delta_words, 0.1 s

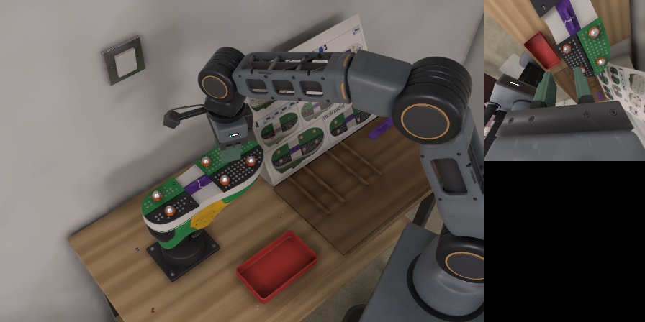R -36 794 697, 0 100 0, -31 0 95, 32. Camera 1118, -1 77 64, 100 1 0

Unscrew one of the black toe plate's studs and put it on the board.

R left 9 down 6 away 9 cw 9
